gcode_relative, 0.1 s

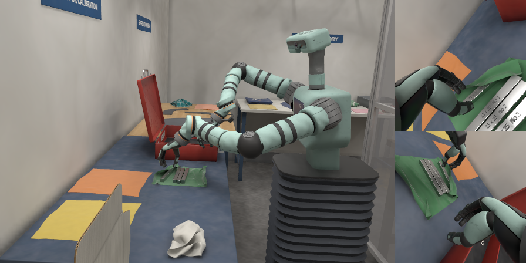R 486 -56 99, -8 -2 -100, 96 27 -8, 24, tips 13 21 104, 18 58 105, 3 58 105. L 635 123 56, 0 0 -100, -99 16 0, 27, tips 13 -20 104, 17 -59 106, 3 -59 105. Base. Camera 457 1514 528, 5 -97 -23, -100 -6 4

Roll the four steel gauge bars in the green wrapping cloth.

T1 G91 G1 X0.0 Y0.0 Z0.0 A0.0 B0.0 C0.0 S24.3
T2 G91 G1 X3.9 Y0.9 Z-0.8 A0.0 B0.0 C0.0 S26.9
